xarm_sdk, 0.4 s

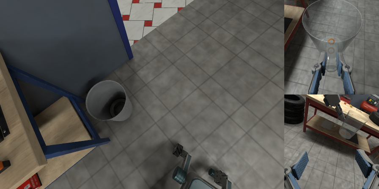R 467 -77 621, 24 91 -35, 91 -9 39, 96. L 580 206 583, 75 -11 -65, -15 -99 0, 20. Base. Camera -251 -451 842, -20 -24 -95, -53 84 -10
right.set_servo_cartesian([466.8, -76.9, 621.0, 131.2, -58.4, 128.6])
right.set_gripper_position(850)
left.set_servo_cartesian([580.1, 205.5, 582.6, -179.6, -49.5, -8.8])
left.set_gripper_position(179)
base.move(0.0, 0.0, 0.0)

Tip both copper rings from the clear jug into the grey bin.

right.set_servo_cartesian([465.7, -76.7, 621.6, 131.1, -58.3, 128.6])
left.set_servo_cartesian([578.7, 205.5, 583.9, -179.7, -49.9, -8.7])
left.set_gripper_position(6)
base.move(-81.9, -38.8, -15.2)
